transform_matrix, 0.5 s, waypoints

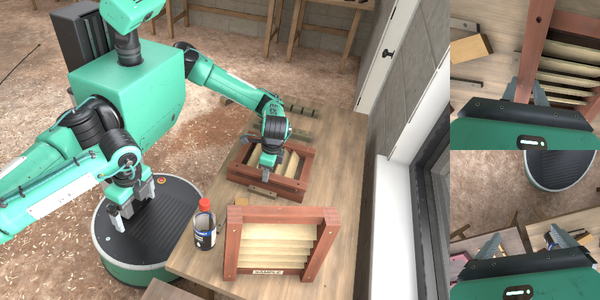R 313 -339 204, 0 0 -100, 0 100 0, 110. L 532 64 75, 1 0 -100, -10 99 0, 34. Base. Camera 717 -672 859, -32 67 -67, 89 46 4
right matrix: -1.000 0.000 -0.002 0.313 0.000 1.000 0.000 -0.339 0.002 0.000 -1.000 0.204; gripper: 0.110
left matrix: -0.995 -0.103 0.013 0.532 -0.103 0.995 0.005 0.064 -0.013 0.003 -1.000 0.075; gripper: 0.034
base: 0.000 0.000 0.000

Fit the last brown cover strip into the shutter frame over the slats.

right matrix: -1.000 0.001 -0.001 0.313 0.001 1.000 -0.001 -0.340 0.001 -0.001 -1.000 0.204
left matrix: -0.995 -0.104 0.010 0.532 -0.104 0.995 0.003 0.064 -0.010 0.002 -1.000 0.072; gripper: 0.024
